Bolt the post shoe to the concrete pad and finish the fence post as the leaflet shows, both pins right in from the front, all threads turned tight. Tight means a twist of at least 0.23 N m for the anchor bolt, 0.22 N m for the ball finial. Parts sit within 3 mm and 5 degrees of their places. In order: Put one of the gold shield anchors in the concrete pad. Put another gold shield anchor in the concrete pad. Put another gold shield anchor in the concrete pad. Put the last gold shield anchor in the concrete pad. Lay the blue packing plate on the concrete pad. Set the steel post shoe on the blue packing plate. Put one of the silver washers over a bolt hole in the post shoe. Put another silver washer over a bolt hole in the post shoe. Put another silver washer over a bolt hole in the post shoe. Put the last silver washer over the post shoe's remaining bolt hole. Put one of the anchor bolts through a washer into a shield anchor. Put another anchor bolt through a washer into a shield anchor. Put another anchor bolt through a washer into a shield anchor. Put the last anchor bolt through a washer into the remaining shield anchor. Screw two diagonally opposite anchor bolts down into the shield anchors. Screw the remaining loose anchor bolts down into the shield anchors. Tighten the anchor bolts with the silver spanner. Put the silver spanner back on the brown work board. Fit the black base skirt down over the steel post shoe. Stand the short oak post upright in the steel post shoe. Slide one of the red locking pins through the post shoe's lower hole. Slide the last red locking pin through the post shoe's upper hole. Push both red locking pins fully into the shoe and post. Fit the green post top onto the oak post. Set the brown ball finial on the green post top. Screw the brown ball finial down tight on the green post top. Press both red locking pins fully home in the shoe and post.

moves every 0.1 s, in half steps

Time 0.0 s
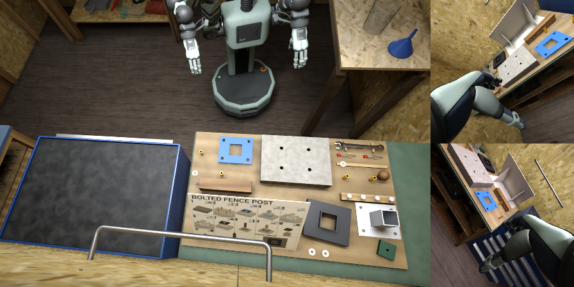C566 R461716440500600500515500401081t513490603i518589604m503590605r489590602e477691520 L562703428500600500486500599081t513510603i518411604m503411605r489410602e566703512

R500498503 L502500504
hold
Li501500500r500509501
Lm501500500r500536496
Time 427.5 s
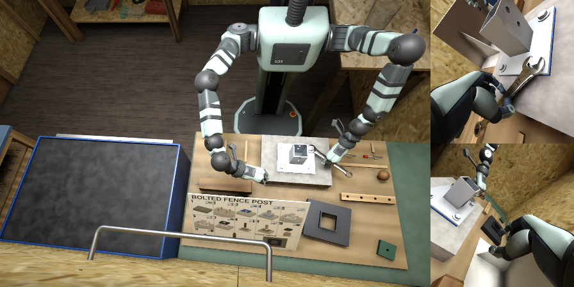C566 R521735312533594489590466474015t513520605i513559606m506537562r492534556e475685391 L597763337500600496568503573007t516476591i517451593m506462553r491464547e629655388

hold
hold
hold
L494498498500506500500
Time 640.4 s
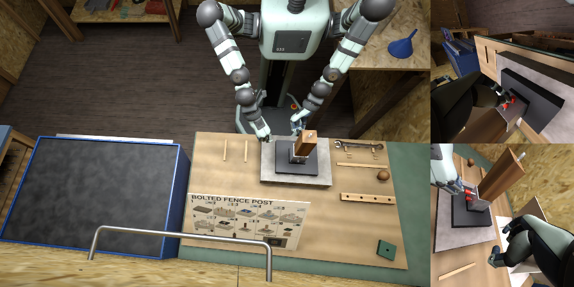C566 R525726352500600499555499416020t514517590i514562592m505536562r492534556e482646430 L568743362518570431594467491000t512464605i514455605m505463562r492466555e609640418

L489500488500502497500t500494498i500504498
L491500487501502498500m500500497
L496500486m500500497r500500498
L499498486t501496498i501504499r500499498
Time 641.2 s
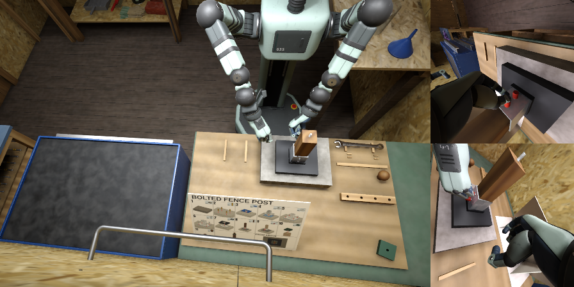C566 R525726352500600499555499416020t514517590i514562592m505536562r492534556e482646430 L566743355518570431593466490000t512463604i514455606m505463557r492465551e607642415

L500498487
L499498492
Lt499493497i501507497
L502500504t500487494i503513494m500500499
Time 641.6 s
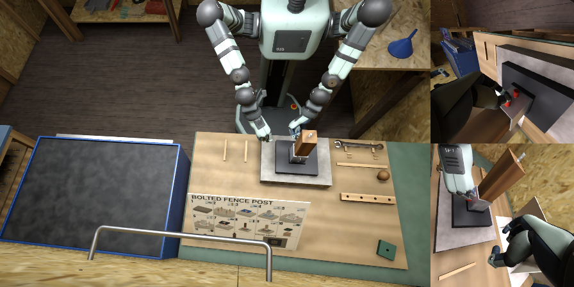C566 R525726352500600499555499416020t514517590i514562592m505536562r492534556e482646430 L566743354518570431593466490000t514463604i515455605m505463557r492465551e607643414

L504502517t500484493i503516493m500500498r500499498
L503512518t500490496i500510496m500500498
L502522513t500499499i498501499m500500498r500500498
L502528507500500497500t501499499i501502500
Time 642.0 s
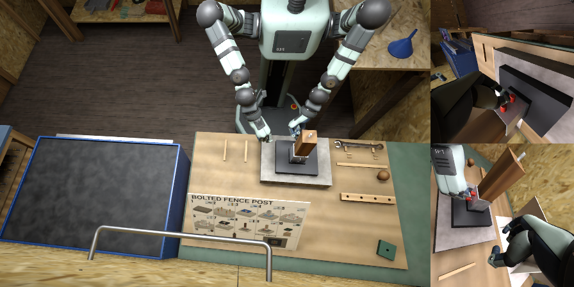C566 R525726352500600499555499416020t514517590i514562592m505536562r492534556e482646430 L566747357518570431593465490000t512463603i514454605m505463555r492464548e607643414

L500528503t501499499i501502500m500500501r500501500
L500520497r500500501
L499510492m500500502r500500502
L500502487i500502499
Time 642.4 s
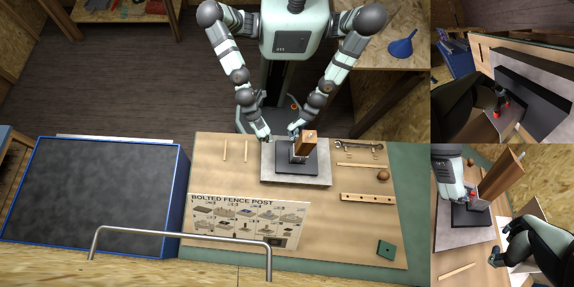C566 R525726352500600499555499416020t514517590i514562592m505536562r492534556e482646430 L566751355519569431593464490000t512464603i515454606m505463556r492465550e605646411

L500500487
L501498493t501497499i500503499
Lt500491496i501509496
L502498504t500485494i502516493m500500499r500500499
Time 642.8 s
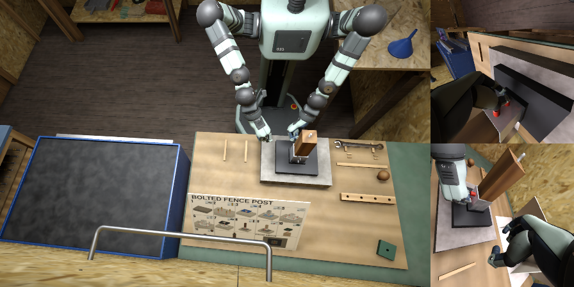C566 R525726352500600499555499416020t514517590i514562592m505536562r492534556e482646430 L566751354519569431593464490000t514463603i515455605m505463557r492465550e605647410

L504498517t500486494m500500498r500500498
L503498518t501492496i502509496m500500498
L502498513t501501500i501500500m500500498r500499498
L500498506t501501499r500499499
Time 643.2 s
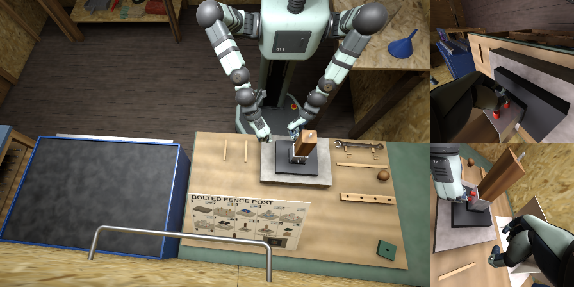C566 R525726352500600499555499416020t514517590i514562592m505536562r492534556e482646430 L566751357519569431593464490000t512463603i515454605m505463554r492464548e605646411

Lm500500501r500500501
Lt500505501i499496501m500500504r500502504
L504500517t500506501i500500501m500500508r500502508
L507500535t500504501i500502500r500501506
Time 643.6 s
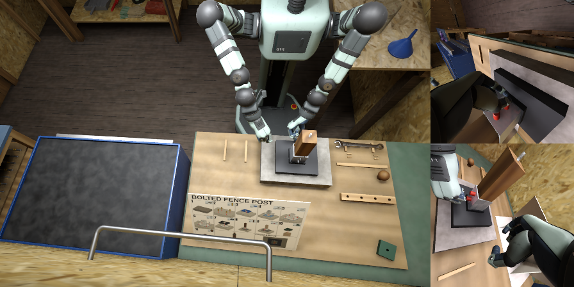C566 R525726352500600499555499416020t514517590i514562592m505536562r492534556e482646430 L566751358519569431593464490000t512467603i514451607m505463558r492466552e605646412

L524498531500496503500t500502501i500504499m500500504
L549500511499488504500i500503499
L570502486500482506500t500500501i500502500
L583502468502480507500t501498500
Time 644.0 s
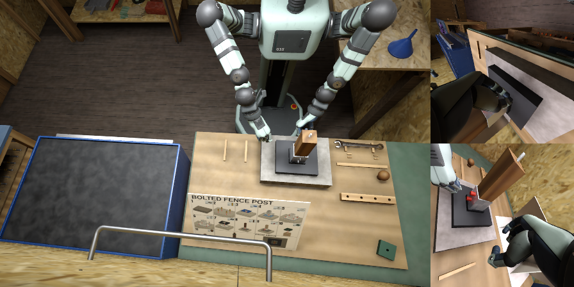C566 R525726352500600499555499416020t514517590i514562592m505536562r492534556e482646430 L578751359523570433595468499000t512469604i514456606m505463562r492466555e611644412

L588502460501478508500t501497500
L591502459501476508500i500501500e573516486
L592502461501476508500t500497500
L592502461499476507500t500496500i500502499
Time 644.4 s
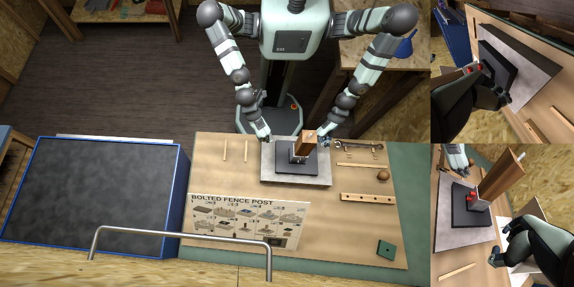C566 R525726352500600499555499416020t514517590i514562592m505536562r492534556e482646430 L598752349530573438595474516000t512467604i514456606m505463562r492466555e626647409

L593502459499476507500t500499500i500505499
L593502459501476508500t501493498i501509497m500500498r500500499
L595502458501476508500t501495498i501505498m500500497r500500497
L592502458501476508500
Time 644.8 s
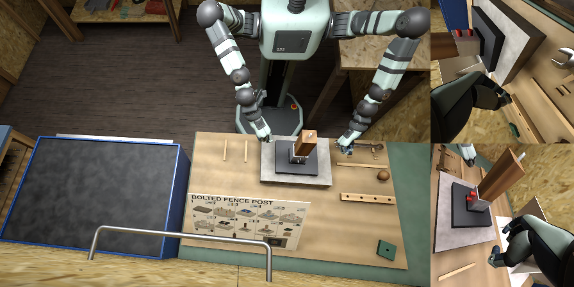C566 R525726352500600499555499416020t514517590i514562592m505536562r492534556e482646430 L617753340536575444593479531000t512467605i514459605m505463561r492466554e638651409

L591500459501476508500t501496498i501502499m500500497r500500498
L591500459499476507500t501496499i500499500m500500499
L591502459500476506500i499500500m500500501r500500501
L591502459501478508500i500501500e536534495
